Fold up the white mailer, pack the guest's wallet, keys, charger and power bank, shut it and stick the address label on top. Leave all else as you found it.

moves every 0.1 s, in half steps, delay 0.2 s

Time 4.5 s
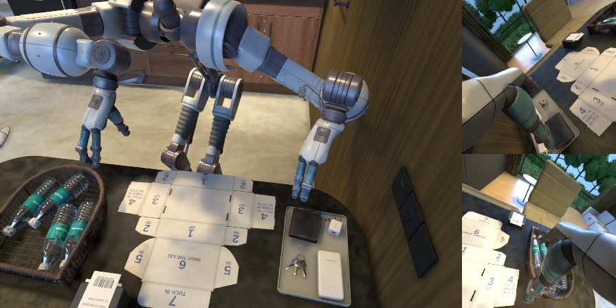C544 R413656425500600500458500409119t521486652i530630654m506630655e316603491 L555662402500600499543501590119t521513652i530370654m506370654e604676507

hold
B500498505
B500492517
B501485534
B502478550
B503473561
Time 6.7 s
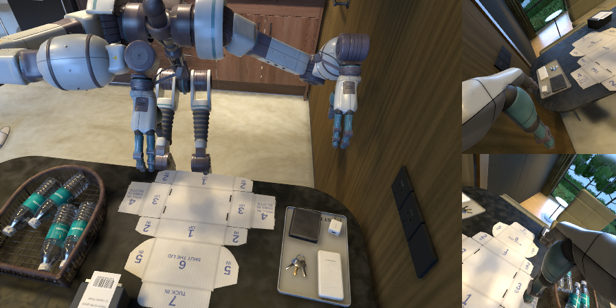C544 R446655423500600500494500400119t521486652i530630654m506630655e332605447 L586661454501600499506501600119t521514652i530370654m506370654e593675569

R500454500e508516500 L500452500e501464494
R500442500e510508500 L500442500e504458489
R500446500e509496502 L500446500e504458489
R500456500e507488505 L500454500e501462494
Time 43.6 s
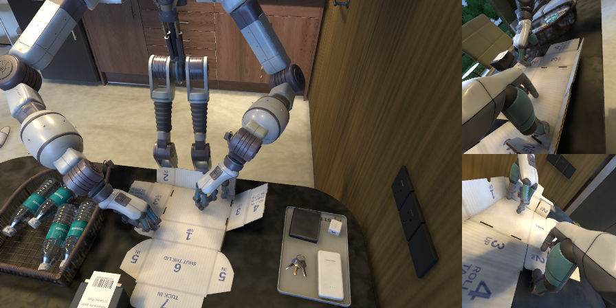C544 R431720399513599495592486464032t524521636i524594637m508554593e323634484 L486717422500600500583500555046t521488653i521398654m508446591e558669535

R526460490503500503500e505472476
R540458487503500505500e517470467
R552468486504500507500
R558476483504500509500
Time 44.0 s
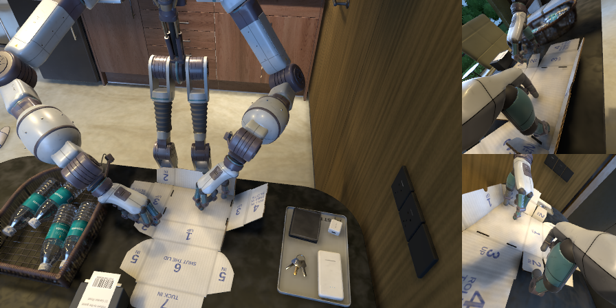C544 R434712398512599495592487464032t524522636i524594637m508554593e325629480 L486717422500600500583500555046t521488653i521398654m508446591e558669535

R564490483505500511500
R566502483505500511500
R566514483504500509500
R562526484504500507500e567500468
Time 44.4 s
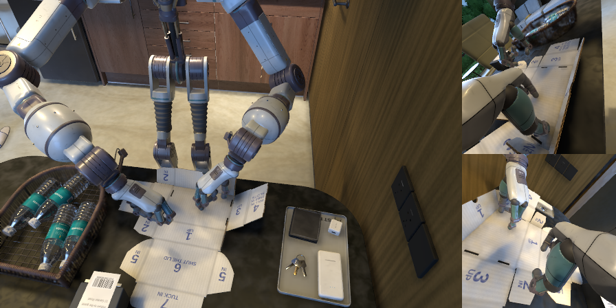C544 R448707396504600498593496463031t524522636i524594637m508554593e336626471 L486717422500600500583500555046t521488653i521398654m508446591e558669535

R554534484
R545538484500500502500
R533544491
R521540493
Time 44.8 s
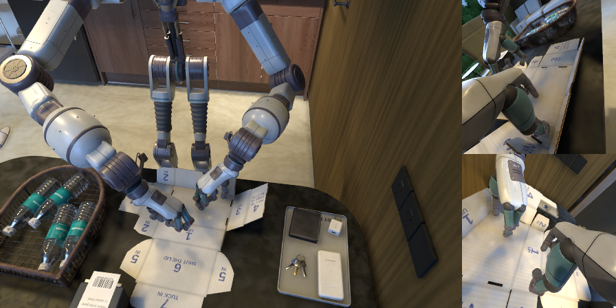C544 R458712393500600500593500463031t524522636i524594637m508554593e349628467 L486717422500600500583500555046t521488654i522398654m508446591e558669535

R497504497
R471460500498502500500
R443438509498508500500e422460509
R424448527500516498500e403464524
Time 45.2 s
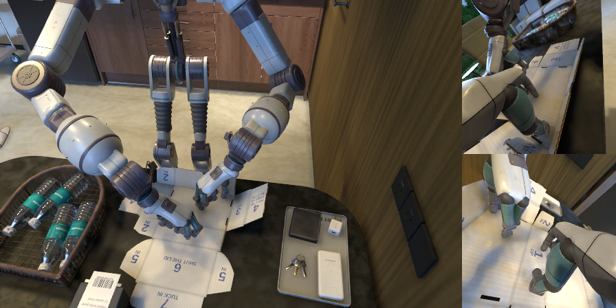C544 R459713393500600500593500463031t524522636i524594637m508554593e349628467 L486717422500600500583500555046t521488654i522398654m508446591e558669535

R432462554502524498500
R455470584501526496500t500501498i500499498
R474480602499530496500t500501500i500499500
R478484603500534498500t501506499i501494499m500500498
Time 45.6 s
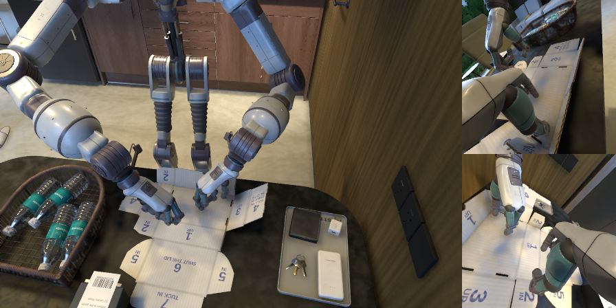C544 R446704405501600499586498449031t524523635i524594637m508554593e328623474 L486717422500600500583500555046t521488654i522399654m508446591e558669535

R485490596502536498500t500502499i500498499m500501500
R488496585502538500500t500503500i500497499m500500499
R491500578500540502500t500499499i500501499m500500501
R494502575500540502500t500499499e490548547
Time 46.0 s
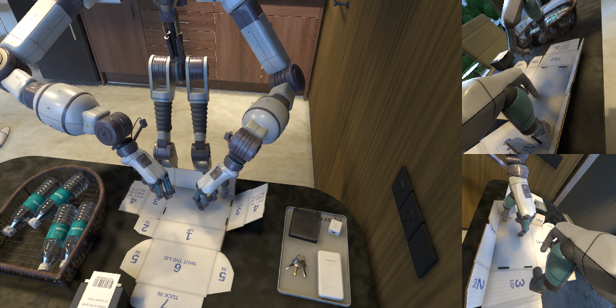C544 R442700423503600497572496431026t524526634i525590636m508555592e316632488 L486717422500600500583500555046t521488654i521398654m508446591e558669535

R494502573502540502500e497546542
R494502573502540502500i500501500e503548540
R495506577500538502500e508552543
R495508577498538502500e514554544
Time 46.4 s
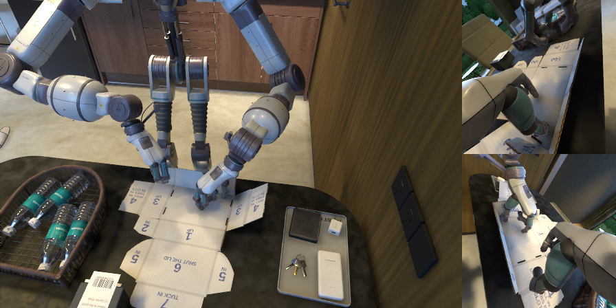C544 R440699440502600497549496413027t524525634i525591635m508554593e315642499 L486717422500600500583500555046t521488654i521398654m508446591e558669535

R496518581494538501500e517560549
R497530587488536501500e522566561
R500542592484534500500e526572570
R502550592482532500500e531570575
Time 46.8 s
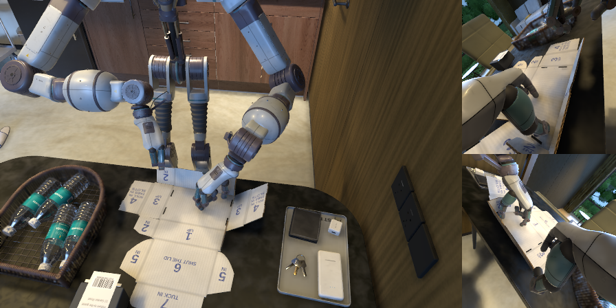C544 R438701457502600493523492403027t524525634i525591635m508554593e317654510 L486717422500600500583500555046t521488654i521398654m508446591e558669535

R504564571484524502500e528558568
R503572540490514502500e521540549
R502558516496506501500e512522526
R503530503e506508509
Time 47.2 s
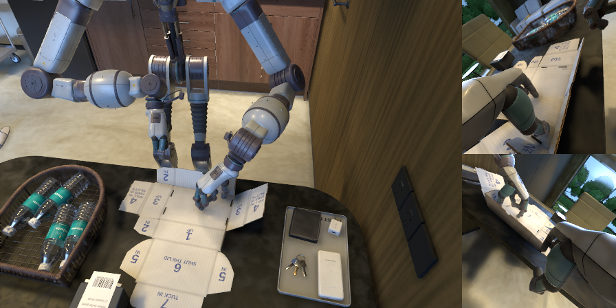C544 R438711473501598480503480402027t524525634i525591635m508554593e321666524 L486717422500600500583500555046t521488654i521398654m508446591e558669535

hold
hold
hold
hold
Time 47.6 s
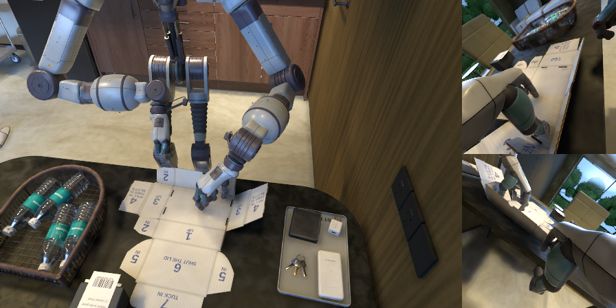C544 R438716474501598479501479402027t524525634i525591635m508554593e322667525 L486717422500600500583500555046t521488654i522398654m508446591e558669535

R500504498
hold
R502504498
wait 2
R502458498
R501412494t500499500i500501500e501488475
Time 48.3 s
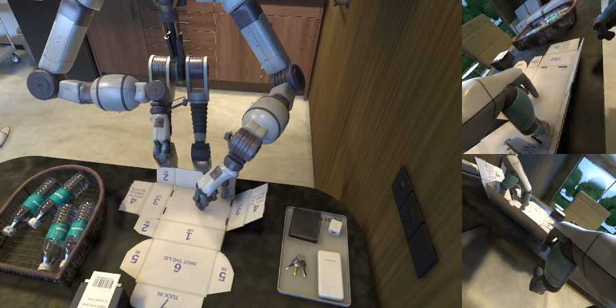C544 R438717475501598479501479402027t524525634i525591635m508554593e322667525 L486717422500600500583500555046t521488654i521398654m508446591e558669535

R499400476500492502500t500497502i499503502e491472459
R494418456502482502500e477458452
R489452435502474502500e459442454
R486484419502466502500e448430459
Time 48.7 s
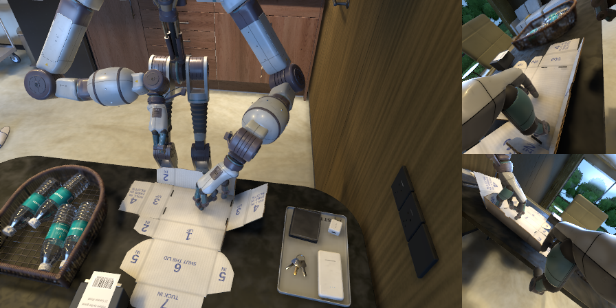C544 R438700472501598479506479402030t524523635i524593636m508554593e319661518 L486717422500600500583500555046t521488654i521398654m508446591e558669535

R486500411504462501500e445424463
R486502411504462501500e449426466
R486502411502462500500e456426467
R486504411504460499500
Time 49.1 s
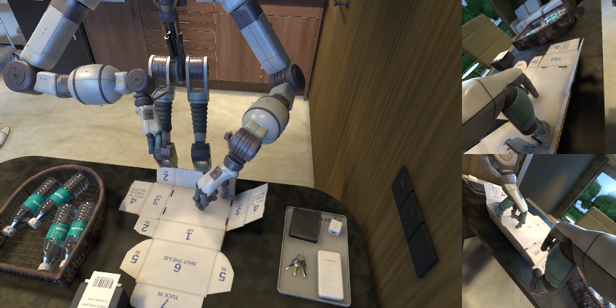C544 R435696457504598481529481406032t524522635i524594637m508554593e309647509 L486717422500600500583500555046t521488654i521398654m508446591e558669535

R486506411504460499500
R484504409504462499500
R486504409504462499500e485424452
R486504409504462499500e493418442
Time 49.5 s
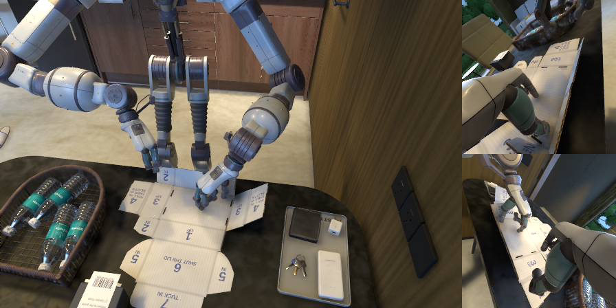C544 R433696439508599485555483418032t524522635i524594637m508554593e304632501 L486717422500600500583500555046t521488654i521398654m508446591e558669535

R486504409502462500500e504412436
R486506413502462500500
R488502421502468500500
R491504432504474499500
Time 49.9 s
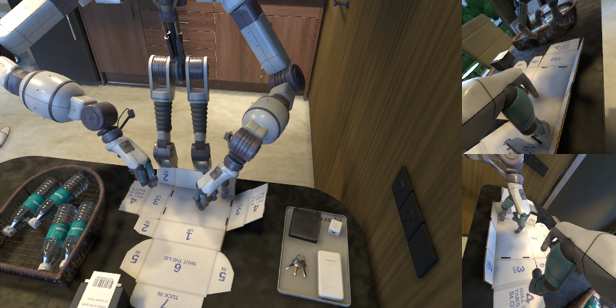C544 R430697422511599489576484436032t524522635i524594637m508554593e305614488 L486717422500600500583500555046t521488654i521398654m508446591e558669535

R491506441504476501500e531432446
R491514441502478502500e532468462
R492530444502478502500e532510476
R493542450502480500500e529550493
